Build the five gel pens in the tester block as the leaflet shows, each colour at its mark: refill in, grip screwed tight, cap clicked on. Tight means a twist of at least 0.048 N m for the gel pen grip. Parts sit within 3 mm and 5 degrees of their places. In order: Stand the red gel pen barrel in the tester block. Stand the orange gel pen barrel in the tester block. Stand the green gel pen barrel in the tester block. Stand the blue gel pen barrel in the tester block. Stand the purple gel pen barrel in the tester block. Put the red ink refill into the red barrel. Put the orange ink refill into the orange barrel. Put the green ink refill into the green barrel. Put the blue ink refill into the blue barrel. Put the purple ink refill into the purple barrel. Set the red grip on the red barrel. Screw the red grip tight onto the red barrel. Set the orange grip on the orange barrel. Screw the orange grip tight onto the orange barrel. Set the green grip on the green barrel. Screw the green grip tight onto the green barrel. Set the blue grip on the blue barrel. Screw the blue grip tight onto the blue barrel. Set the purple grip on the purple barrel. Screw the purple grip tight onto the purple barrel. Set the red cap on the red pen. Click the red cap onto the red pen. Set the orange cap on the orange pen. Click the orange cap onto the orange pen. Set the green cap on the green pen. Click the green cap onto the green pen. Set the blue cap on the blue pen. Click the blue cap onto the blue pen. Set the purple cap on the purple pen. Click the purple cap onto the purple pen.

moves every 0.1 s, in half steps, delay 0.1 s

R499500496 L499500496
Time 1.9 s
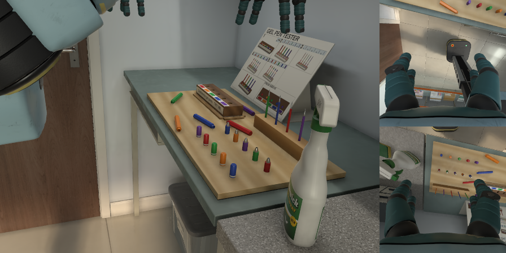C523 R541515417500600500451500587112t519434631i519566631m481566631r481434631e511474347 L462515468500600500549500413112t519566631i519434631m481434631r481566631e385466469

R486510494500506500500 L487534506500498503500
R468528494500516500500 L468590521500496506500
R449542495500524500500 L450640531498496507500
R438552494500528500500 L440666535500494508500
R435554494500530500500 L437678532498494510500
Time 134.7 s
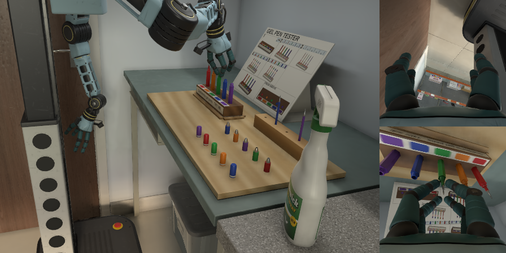C523 R535567531529592525445494584011t519486631i519513632m481511630r481490631e493521445 L378670586449586492555525420112t519566631i519434631m481434631r481566631e387549598

hold
hold
R497468500t500498500i500502500m500503500r500497500
R502440493500502500500
R519430461499510501500i500501500
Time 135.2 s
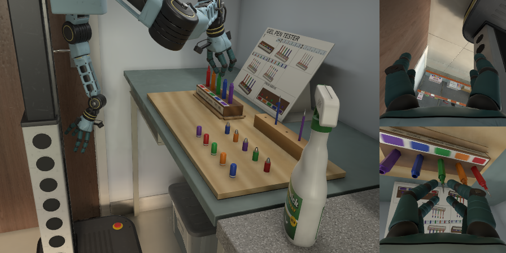C523 R535564531529592525446494584016t519484631i519516631m481516631r481485631e493521445 L378670586449586492555525420112t519566631i519434631m481434631r481566631e387549598

R541442423497520503500
R564462383496532501500
R578478357496538501500
R583490341494542500500
R586496336494542500500
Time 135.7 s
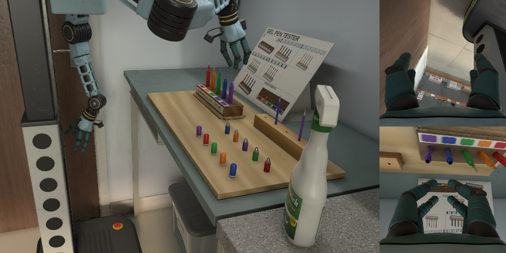C523 R546555512532593518461495592018t519483631i519517631m481517631r481483631e492515437 L378670586449586492555525420112t519566631i519434631m481434631r481566631e387549598

R586502336494544500500
R588506337494544497500
R586512339494544497500e483472467
R580520347494540497500e489476475
R563532379496532496500e494490487
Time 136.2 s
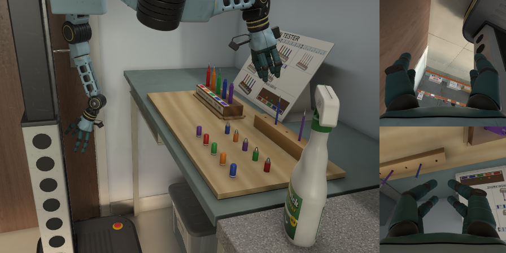C523 R564557479535593505490498600018t519483631i519517631m481517631r481483631e487508426 L378670586449586492555525420112t519566631i519434631m481434631r481566631e387549598

R542538416496524496500
R521532454
hold
R500506494
hold
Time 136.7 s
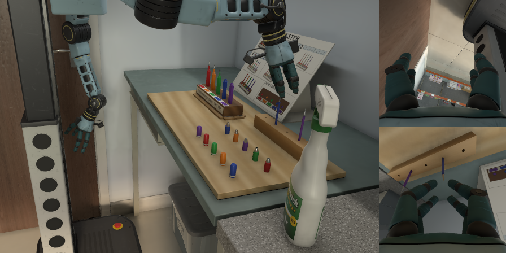C523 R572562464537593499503500600018t519483631i519517631m481517631r481483631e486507424 L378670586449586492555525420112t519566631i519434631m481434631r481566631e387549598

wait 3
R497498503
R498498504
hold
hold
R497498503
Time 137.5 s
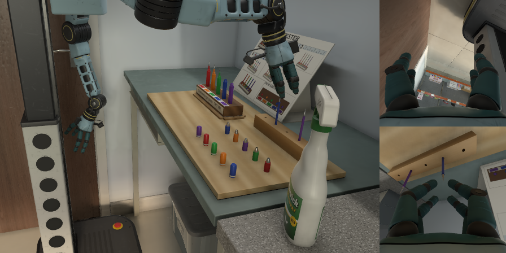C523 R572562465537593499504500600018t519483631i519517631m481517631r481483631e486508425 L378670586449586492555525420112t519566631i519434631m481434631r481566631e387549598

hold
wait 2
R499514501
R499528501
R499540501
R497538500
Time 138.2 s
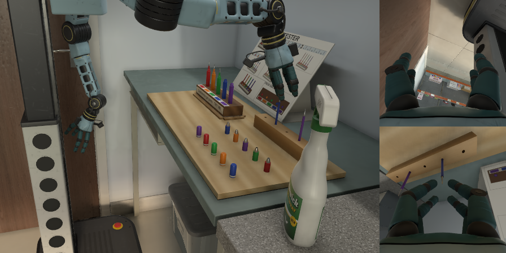C523 R572565465537593499504500600018t519483631i519517631m481517631r481483631e487508425 L378670586449586492555525420112t519566631i519434631m481434631r481566631e387549598

R497526500
hold
hold
Rt500506500i500494500m500495500r500505500
hold
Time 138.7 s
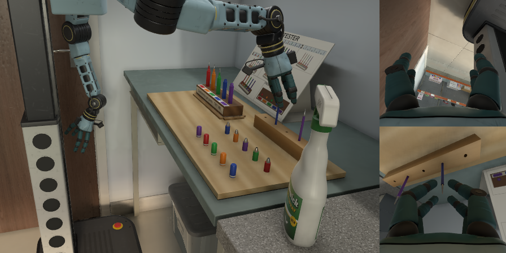C523 R572570465537593499504500600018t519483631i519517631m481517631r481483631e486510426 L378670586449586492555525420112t519566631i519434631m481434631r481566631e387549598

Rt500506500i500494500r500505500
Rt500506500i500494500m500495500r500505500
Rt500506500i500494500m500495500r500505500
Rt500506500i500494500m500495500r500505500
Rt500500499i500499499m500495500r500505500
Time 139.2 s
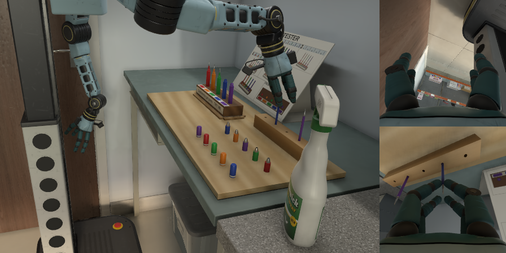C523 R572570465537593499504500600002t519491632i519510632m481510631r481491631e486510426 L378670586449586492555525420112t519566631i519434631m481434631r481566631e387549598

Rt500500499m500495500r500504500
R499500501t500507497i500491496m500496498r500504498
Rt500511496i500486494m500492495r500509495
Rm500492495
hold
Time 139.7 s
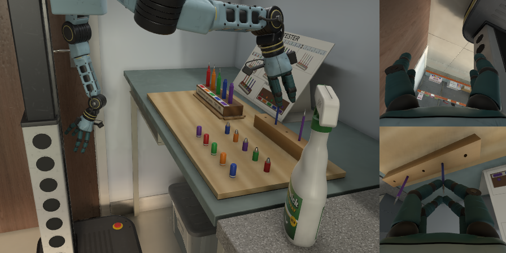C523 R572570465537593499504500600001t519493631i519510632m481506630r481494631e486510426 L378670586449586492555525420112t519566631i519434631m481434631r481566631e387549598

Rt500508497
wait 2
R497478500t500511495i500481492m500488494r500513494
R497458500t500514493i500477489m500484492r500517491
R497434500m500484491
R494420505
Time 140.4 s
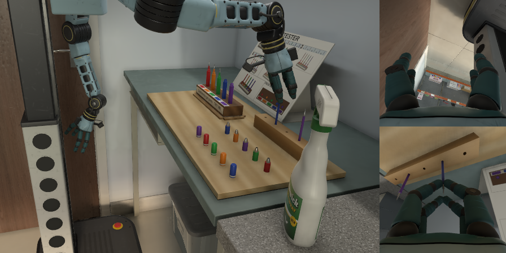C523 R572566465537593499504500600000t519493631i519509632m481506630r481495630e486509425 L378670586449586492555525420112t519566631i519434631m481434631r481566631e387549598

R480416529500492500500
R462420559501482501500
R444426593501474501500
R430432617501468501500
R420438632501464501500
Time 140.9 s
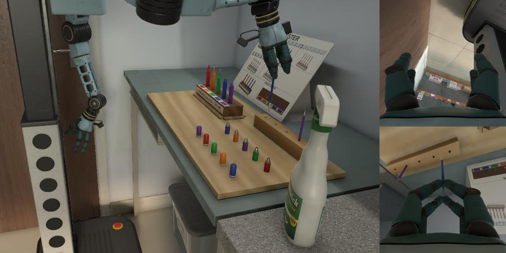C523 R566550475537593502494500600000t519493631i519509632m481506630r481495630e487505424 L378670586449586492555525420112t519566631i519434631m481434631r481566631e387549598

R414444640501462501500
R412450641501462501500
R413454643501462501500
R415464639503464500500
R421474628503466500500
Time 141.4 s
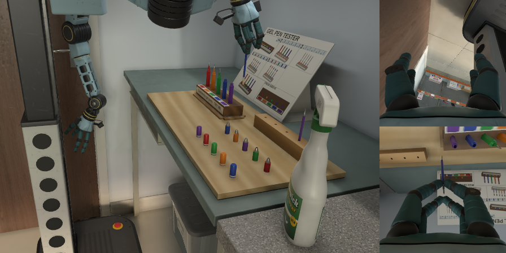C523 R549540503535593512469499595000t519493631i519509632m481506630r481495630e492507431 L378670586449586492555525420112t519566631i519434631m481434631r481566631e387549598

R437496597503474500500
R457514563503482500500
R477518531
hold
hold
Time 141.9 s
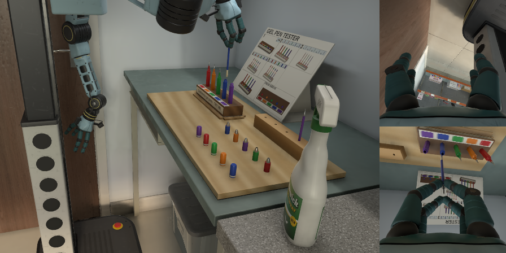C523 R539540519533592518455498590000t519493631i519509632m481506630r481495630e496511440 L378670586449586492555525420112t519566631i519434631m481434631r481566631e387549598

hold
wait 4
R497500497
hold
hold
hold
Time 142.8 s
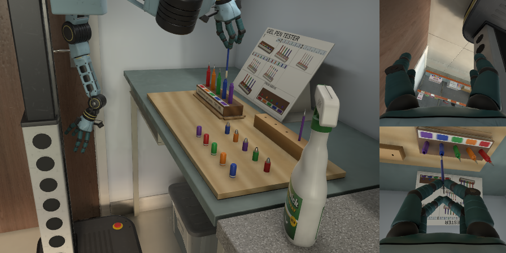C523 R539540519533592519455498589000t519493631i519509632m481506630r481495630e496511440 L378670586449586492555525420112t519566631i519434631m481434631r481566631e387549598

R499502499501500501500e499494496
R500506497503500503500
R500508497
R497508497
R499510499501500501500
R497510500
